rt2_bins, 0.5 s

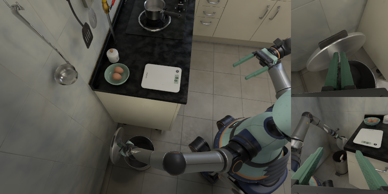R 316 -48 1006, 20 92 -33, 93 -28 -21, 80. L 466 617 589, 58 21 -79, 35 -94 0, 4. Camera 184 562 1680, 38 -22 -90, -57 -82 -4

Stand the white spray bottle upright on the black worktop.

0 128 128 128 128 128 128 0 91 88 66 125 133 146 101
